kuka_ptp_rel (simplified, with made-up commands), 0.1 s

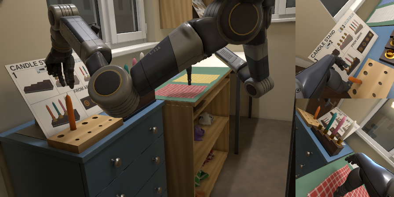R joints 91 24 -55 108 64 -83 -45, 437 -330 842, 27 14 -95, 84 45 31, 96, tips 15 -12 123, 21 106 124, 4 106 125, -13 107 122, -28 104 102. L joints 38 67 -47 79 55 -86 -3, 609 223 954, 0 0 -100, -91 42 0, 42, tips 15 -18 124, 24 -76 126, 6 -75 125, -10 -40 66, -21 -39 60. Torso joints 499. Base. Camera -28 791 1121, 48 -83 -29, -87 -48 -8

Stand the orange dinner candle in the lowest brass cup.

L: PTP_REL {A1 0.37, A2 -0.79, A3 -0.18, A4 0.04, A5 -0.29, A6 0.51, A7 -0.56}
L: GRIP(42.2)
